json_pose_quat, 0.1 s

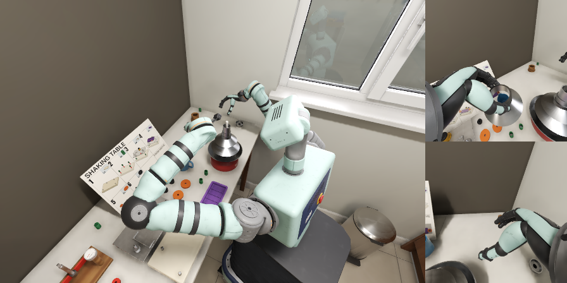R 559 -226 271, 17 56 -81, 96 -29 0, 66, tips 12 0 105, 18 79 105, 3 79 105. L 445 85 359, 13 -54 -83, -98 -18 -4, 41, tips 13 -11 105, 17 -63 105, 4 -64 105. Base. Camera -19 501 898, 49 -54 -69, -73 -68 0
{"right": {"position": [0.559, -0.226, 0.271], "rotation": [0.182, -0.764, -0.568, -0.246], "gripper": 0.066, "thumb": [0.012, 0.000, 0.105], "index": [0.018, 0.079, 0.105], "middle": [0.003, 0.079, 0.105]}, "left": {"position": [0.445, 0.085, 0.359], "rotation": [0.170, 0.730, -0.619, 0.232], "gripper": 0.041, "thumb": [0.013, -0.011, 0.105], "index": [0.017, -0.063, 0.105], "middle": [0.004, -0.064, 0.105]}, "base": [0.000, 0.000, 0.000]}

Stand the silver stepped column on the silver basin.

{"right": {"index": [0.017, 0.079, 0.105]}, "left": {"position": [0.445, 0.032, 0.358], "rotation": [0.184, 0.691, -0.663, 0.221], "gripper": 0.026, "thumb": [0.014, -0.035, 0.100], "index": [0.017, -0.046, 0.101], "middle": [0.004, -0.055, 0.103]}, "base": [0.000, 0.000, -0.001]}
